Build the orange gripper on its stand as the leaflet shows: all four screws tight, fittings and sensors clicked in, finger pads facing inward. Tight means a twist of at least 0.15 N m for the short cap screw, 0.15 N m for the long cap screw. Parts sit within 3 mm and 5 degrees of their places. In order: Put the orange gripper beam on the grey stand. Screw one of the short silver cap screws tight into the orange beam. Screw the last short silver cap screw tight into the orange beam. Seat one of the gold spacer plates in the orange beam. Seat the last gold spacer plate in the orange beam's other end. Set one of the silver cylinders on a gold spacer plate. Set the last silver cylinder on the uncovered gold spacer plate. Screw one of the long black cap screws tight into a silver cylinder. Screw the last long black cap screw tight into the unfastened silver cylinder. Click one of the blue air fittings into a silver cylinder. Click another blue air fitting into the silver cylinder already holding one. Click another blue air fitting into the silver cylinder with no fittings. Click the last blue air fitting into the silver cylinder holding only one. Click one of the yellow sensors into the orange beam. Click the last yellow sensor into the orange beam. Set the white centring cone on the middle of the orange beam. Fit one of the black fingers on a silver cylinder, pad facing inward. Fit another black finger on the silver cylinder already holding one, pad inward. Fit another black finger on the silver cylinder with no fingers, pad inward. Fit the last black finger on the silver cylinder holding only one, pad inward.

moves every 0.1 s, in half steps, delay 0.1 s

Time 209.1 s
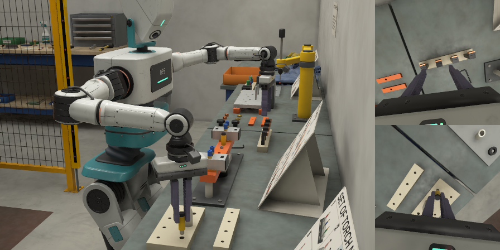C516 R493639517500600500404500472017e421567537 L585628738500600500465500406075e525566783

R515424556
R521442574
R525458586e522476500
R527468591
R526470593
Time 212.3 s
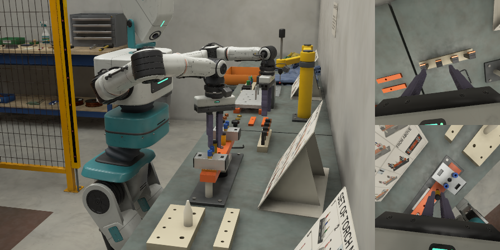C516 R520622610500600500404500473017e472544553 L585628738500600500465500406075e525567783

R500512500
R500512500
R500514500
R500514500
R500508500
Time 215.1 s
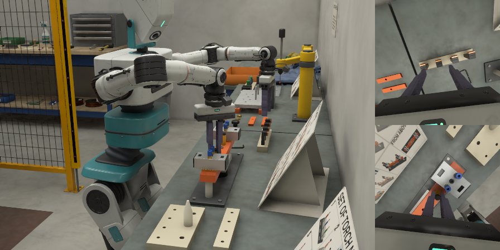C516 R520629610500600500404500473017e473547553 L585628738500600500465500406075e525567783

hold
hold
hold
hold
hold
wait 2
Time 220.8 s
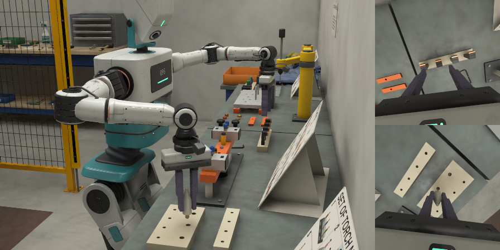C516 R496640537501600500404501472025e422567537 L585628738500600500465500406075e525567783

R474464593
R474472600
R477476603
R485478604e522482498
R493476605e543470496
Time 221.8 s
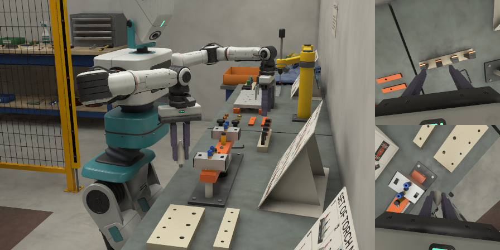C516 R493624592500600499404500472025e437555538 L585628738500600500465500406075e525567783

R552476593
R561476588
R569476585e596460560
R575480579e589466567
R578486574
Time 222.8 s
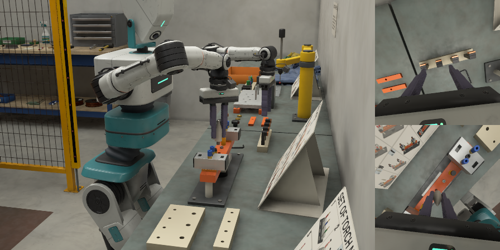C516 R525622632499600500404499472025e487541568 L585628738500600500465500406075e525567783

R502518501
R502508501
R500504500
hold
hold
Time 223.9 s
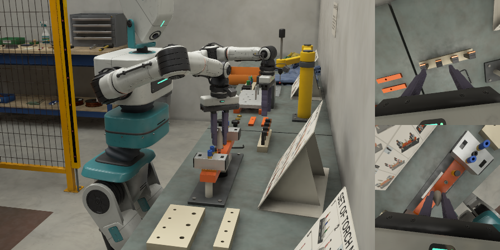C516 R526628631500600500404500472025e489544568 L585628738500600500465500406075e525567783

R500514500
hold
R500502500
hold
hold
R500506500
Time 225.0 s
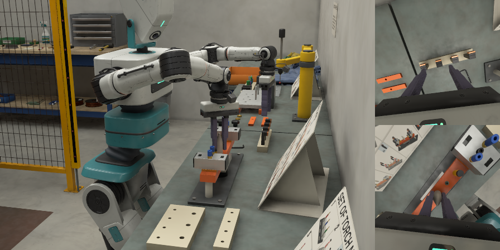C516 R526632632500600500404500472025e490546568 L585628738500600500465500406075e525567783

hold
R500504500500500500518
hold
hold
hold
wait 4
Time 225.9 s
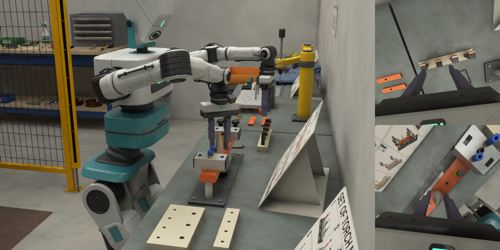C516 R526633632500600500404500472043e490546568 L585628738500600500465500406075e525567783

R500480500 L500500500500500500466
R500458500
R501436498
R497424497 L501502503
R486424481 L505506515500496500500
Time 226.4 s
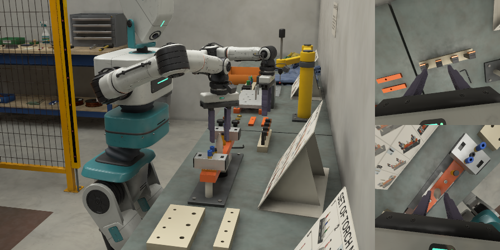C516 R526622631500600500404500472043e488543568 L585628738500600500465500406056e525567783

R473438461 L508514532500494500500
R458472439e441488449 L514522549500490500500
R447502424 L517530557500486500500
R443518420 L514546545500488500500
R443522420 L508556523500492500500
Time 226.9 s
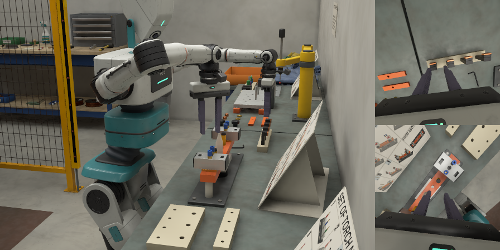C516 R515613617501600500404501472043e474539557 L589634750500600500474500403041e523568786

R445522419 L503548508
R443522420 L501530503
R443522420 L500516500
R443522420 L500510500
R443522420 L500506500
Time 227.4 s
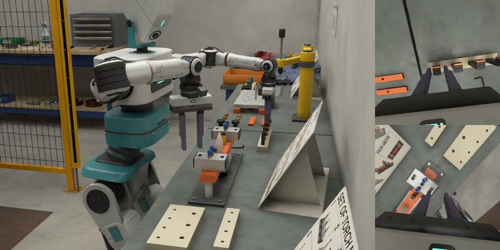C516 R499619594501600501404501472043e449549541 L589644752500600500476500403041e523571786

R443522418 L500504500
R443522418
R444522420
R447520424
R451518430
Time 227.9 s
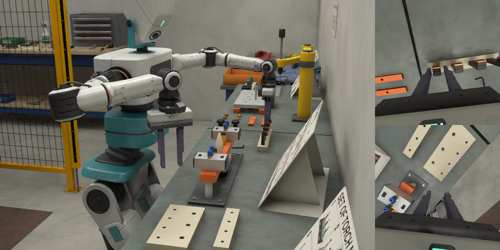C516 R483625572501600501404501472043e419566538 L589645752500600500476500403041e523571786

R462514445
R473510461
R488506478
R497502492
hold
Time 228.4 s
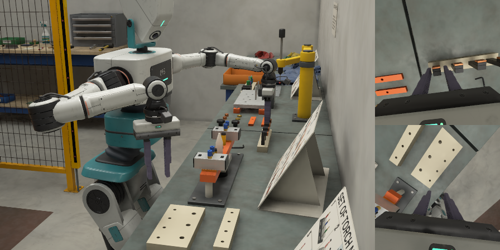C516 R476628561501600500404501472043e404574542 L589645752500600500476500403041e523571786

hold
hold
hold
L500500500500500500460
L501500503
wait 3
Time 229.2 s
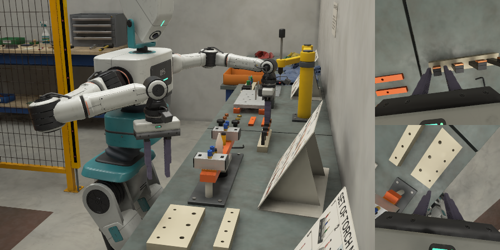C516 R476628561500600500404500472043e404574542 L590645752500600500476500403035e523571786

hold
hold
hold
L500480500
L496458498500504500500
L485440485500524500500
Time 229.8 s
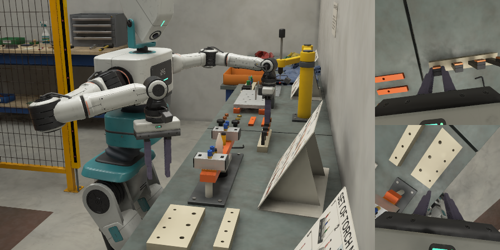C516 R476628561500600500404500472043e404574542 L590642752500600500476500403024e523571786

L469432470500546500500
L454440455502560501500
L443454444502568501500e491482505
L440466440499572502500
L441470439499574502500
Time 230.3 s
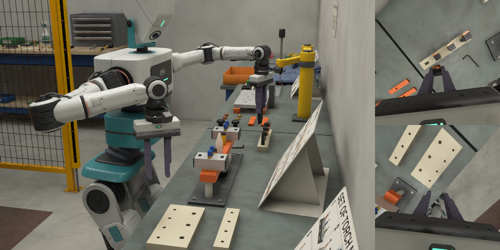C516 R476628561500600500404500472043e404574542 L578627741501600501431501428024e520567788

L444472437499574502500
L448474437499574502500
L452474439499574502500
L455474438499574502500
L460474435499572502500
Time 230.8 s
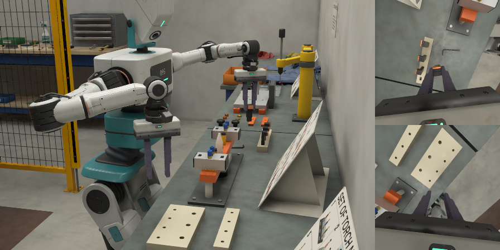C516 R476628561500600500404500472043e404574542 L564619724501600500400501492024e522565786

L462474434499572502500e528480470
L465474433500572500500
L466474432500574500500
L468474430499574502500
L471474429499572502500
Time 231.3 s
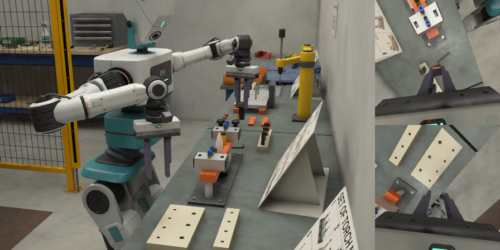C516 R476628561500600500404500472043e404574542 L553612705500600500419500559024e531561777

L474474426498572499500
L478474424498572499500
L480474418500572500500
L482474414500572500500e532480418
R500500500 L482480412500572500500e526480418
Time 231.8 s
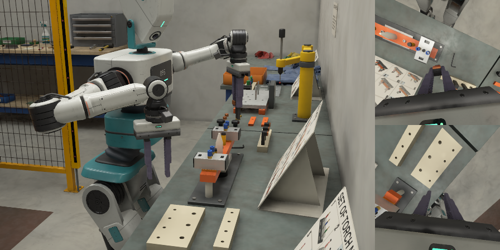C516 R476628561500600500404500472043e404574542 L547605683500600500477500597024e541557758

L483490415498566499500e521488420
Re499506502 L489508439498548499500
L493522469500530500500
L498522490500514500500
L501512498
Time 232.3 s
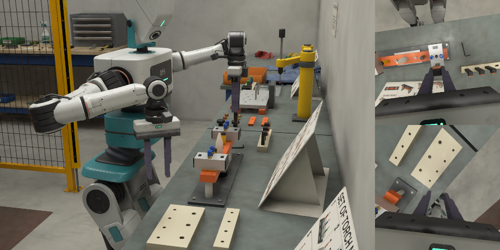C516 R476628561500600500404500472043e404575542 L543607667500600501524499597024e546555740

L500506500
L500504500
hold
hold
hold
L499504502
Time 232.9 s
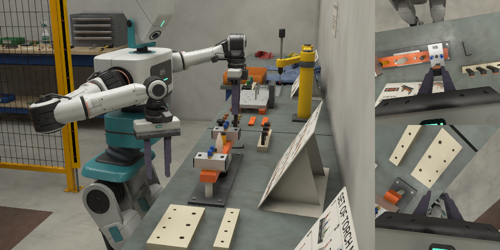C516 R476628561500600500404500472043e404575542 L543608667500600500524500597024e546556740

L499510502
L499512502
L499510502
L500512500
L500512500
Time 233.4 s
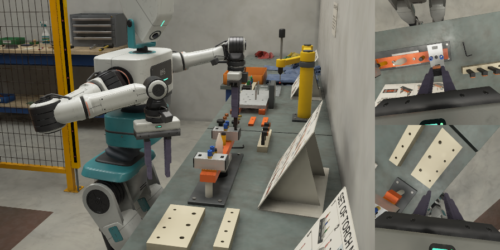C516 R476628561500600500404500472043e404575542 L543611667500600500524500597024e546558741

hold
hold
hold
L498506499
L498514499
L500516500
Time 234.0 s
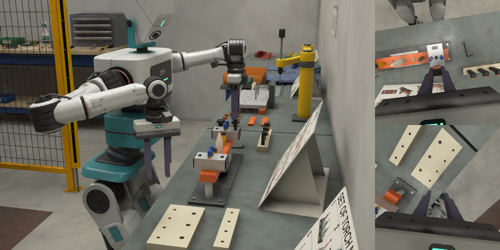C516 R476628561500600500404500472043e404575542 L543614667500600500524500597024e547559741

L500514500
L500508500
hold
hold
L500502500500500500517
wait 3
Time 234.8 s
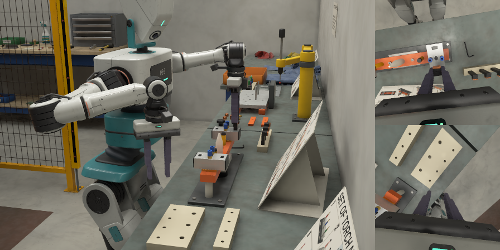C516 R476628561500600500404500472043e404575542 L543616667500600500524500597024e547560742

hold
hold
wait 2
L500480500
L502460501500498500500
L506446511500482500500
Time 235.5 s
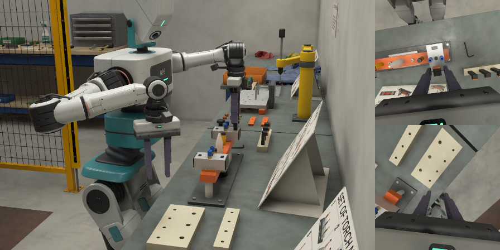C516 R476628561500600500404500472043e404575542 L543615667500600500524500597041e547560741

L515446526499464502500
L528472546499446502500
L537502561500434500500e484498558
L540518565500428500500e481502561
L538522559500428500500
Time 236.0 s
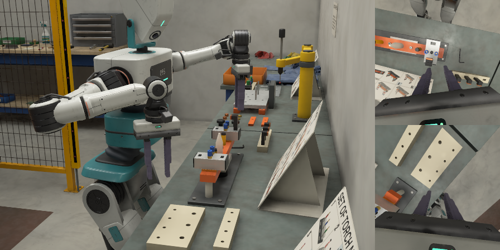C516 R476628561500600500404500472043e404575542 L549606677500600500485500599041e544556750

L535522556500428500500
L533522555501428498500
L533522555503428499500
L534522553502428501500
L534520553500428500500
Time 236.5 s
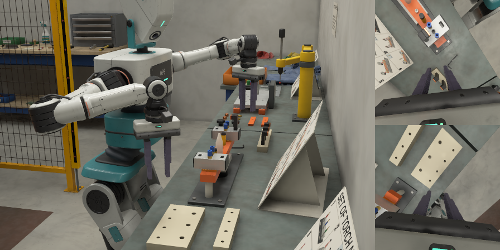C516 R476628561500600500404500472043e404575542 L559612693500600500424500565041e539559764

L532520552500430500500
L532522552501430498500
L533522551501428498500e482506527
L532520552500428500500e480500528
L532520552500428500500
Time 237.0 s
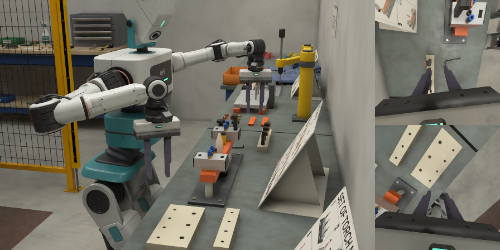C516 R476628561500600500404500472043e404575542 L568618708500600500400500501041e534562773

L534520553500428500500
L533522555500428500500
L534524558501428498500
L536524558501430498500
L537530557500430500500
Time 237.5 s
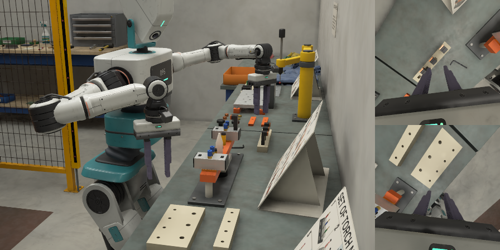C516 R476628561500600500404500472043e404575542 L578624723500600500423500436041e529565780

L535540556502430501500
L526556541503440499500
L515568526501456498500
L508560512501476498500
L502542505
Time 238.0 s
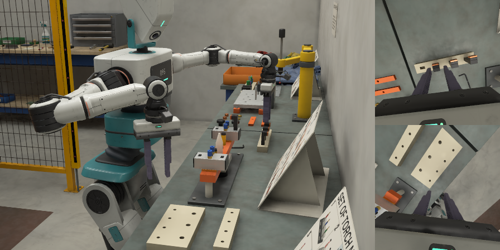C516 R476628561500600500404500472043e404575542 L586638736500600500472500404041e527569782

L500524500
L501512498
L500506500
L500504500
hold
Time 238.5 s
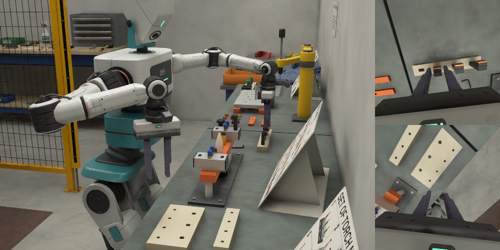C516 R476628561500600500404500472043e404575542 L586644736500600501476501403041e527571782

hold
hold
L500500500500500500460
hold
hold
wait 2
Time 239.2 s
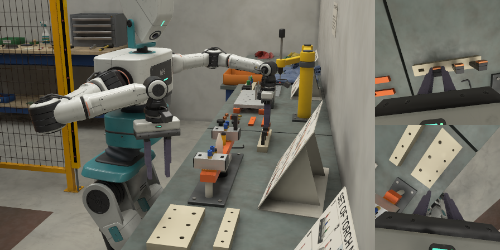C516 R476628561500600500404500472043e404575542 L586645736500600501475501403024e527571782

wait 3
L500480500
L496460498e497484501
L484440491498500499500e493476506
L467432480
L445438471
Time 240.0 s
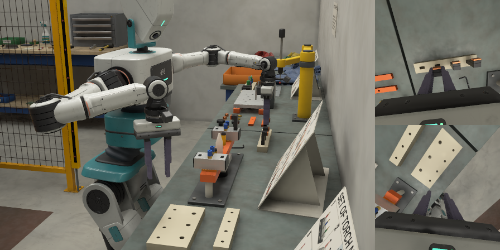C516 R476628561500600500404500472043e404575542 L585637735501600500475500403024e526568783

L427450461
L420460453
L419464451
L421466445
L423466440
